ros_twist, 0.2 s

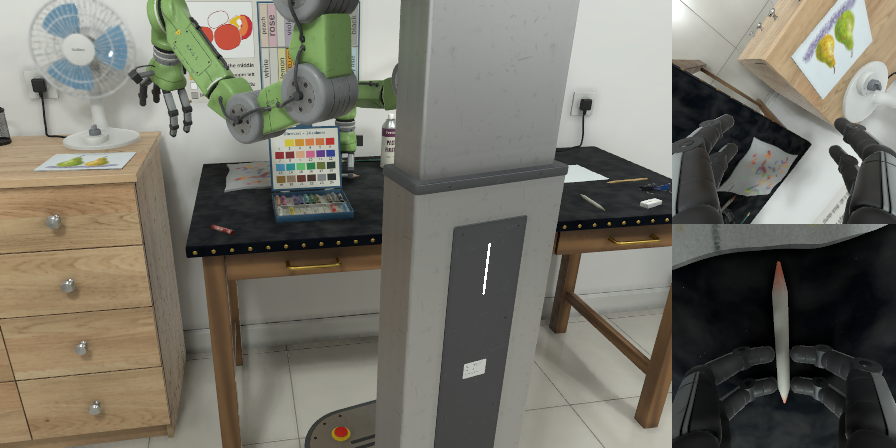R 622 -71 -3, 0 0 -100, 92 -40 0, 14, tips 18 -16 130, 18 14 130, -18 14 130, -18 -15 130. L 541 430 243, 43 11 -90, 79 43 44, 112, tips 18 64 147, 18 -64 147, -18 -64 147, -18 64 147. Base. Camera -815 509 506, 86 -33 -39, -36 -93 0

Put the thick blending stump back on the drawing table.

right_twist: {linear: {x: 0.000, y: 0.000, z: 0.000}, angular: {x: 0.00, y: 0.00, z: 0.00}}
right_gripper: {position: 0.027}
right_thumb: {thumb_x: 0.000, thumb_y: -0.008, thumb_z: 0.005}
right_index: {index_x: 0.000, index_y: 0.018, index_z: 0.004}
right_middle: {middle_x: 0.000, middle_y: 0.022, middle_z: 0.004}
right_ring: {ring_x: 0.000, ring_y: -0.008, ring_z: 0.005}
left_twist: {linear: {x: 0.000, y: 0.000, z: 0.000}, angular: {x: 0.00, y: 0.00, z: 0.00}}
left_gripper: {position: 0.112}
left_thumb: {thumb_x: 0.000, thumb_y: 0.000, thumb_z: 0.000}
left_index: {index_x: 0.000, index_y: 0.000, index_z: 0.000}
left_middle: {middle_x: 0.000, middle_y: 0.000, middle_z: 0.000}
left_ring: {ring_x: 0.000, ring_y: 0.000, ring_z: 0.000}
cmd_vel: {linear: {x: 0.000, y: 0.000}, angular: {z: 0.00}}
